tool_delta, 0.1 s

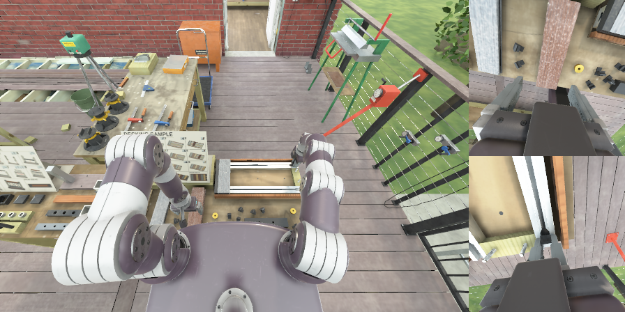R 368 869 553, 1 100 1, 0 -1 100, 19. L -206 779 237, -1 100 0, 100 1 2, 94. Base. Head 0 55. Camera 922, 0 82 57, 100 0 0

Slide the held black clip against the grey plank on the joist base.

R535500500500500500481 L500500500 B500500500 E500500
